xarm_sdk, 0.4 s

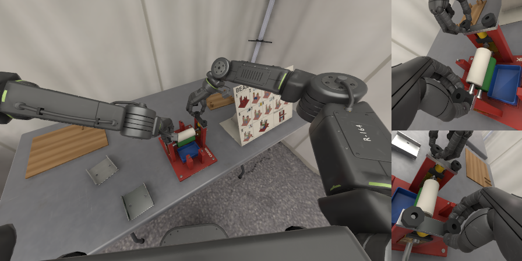R 560 -52 931, 0 -1 -100, -8 100 -1, 19, tips 13 22 104, 20 54 105, 5 54 104, -8 34 53, -18 33 48. L 439 67 931, -1 1 -100, -97 25 1, 19, tips 13 -23 104, 19 -55 105, 5 -55 104, -8 -33 54, -18 -33 49. Base. Camera 130 -8 1330, 64 -6 -77, -9 -100 0
right.set_servo_cartesian([560.1, -52.3, 930.9, -179.5, -0.1, -175.7])
right.set_gripper_position(203)
right.move_thumb(12.6, 22.2, 104.1)
right.move_index(20.1, 53.8, 104.5)
right.move_middle(5.5, 54.2, 103.9)
right.move_ring(-7.9, 33.8, 53.3)
right.move_little(-17.6, 32.7, 48.2)
left.set_servo_cartesian([439.2, 67.0, 930.7, 179.3, 0.2, -104.5])
left.set_gripper_position(202)
left.move_thumb(12.5, -23.1, 104.0)
left.move_index(19.5, -54.7, 104.7)
left.move_middle(5.0, -55.1, 104.2)
left.move_ring(-8.4, -33.5, 53.9)
left.move_little(-18.1, -33.2, 48.7)
base.move(0.0, 0.0, 0.0)

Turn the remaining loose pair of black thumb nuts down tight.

right.set_servo_cartesian([560.6, -50.7, 931.0, -180.0, 0.1, -210.3])
right.set_gripper_position(37)
right.move_thumb(16.2, 48.9, 93.2)
right.move_index(18.2, 42.2, 100.7)
right.move_middle(4.5, 43.9, 100.0)
right.move_ring(-7.9, 33.8, 50.6)
right.move_little(-17.2, 32.7, 45.7)
left.set_servo_cartesian([440.1, 66.9, 930.9, 179.4, 0.2, -154.2])
left.set_gripper_position(37)
left.move_thumb(15.9, -51.1, 92.6)
left.move_index(18.4, -41.7, 100.7)
left.move_middle(5.0, -43.1, 99.2)
left.move_ring(-8.4, -33.4, 51.1)
left.move_little(-17.6, -33.2, 45.7)
